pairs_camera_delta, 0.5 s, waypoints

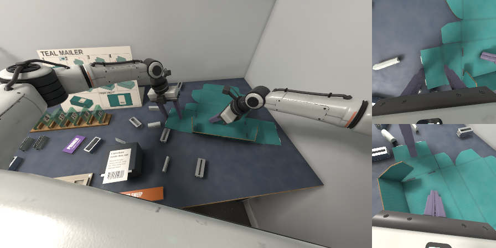R 135 -20 634, -38 25 89, 64 -62 45, 0. L -65 -40 646, 22 63 74, 96 0 -28, 66. Base. Head 12 52. Camera 506, 0 -62 -79

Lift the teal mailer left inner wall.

R: position x=-2 y=+13 z=+10 rotation rx=-1.2 ry=+0.0 rz=-0.4 grip=+5 | L: position x=+8 y=-6 z=-8 rotation rx=-0.4 ry=+0.9 rz=-0.2 grip=-1 | base forward=+0 left=+0 turn_left=+0.0 | head pan=-0.1 tilt=-0.1
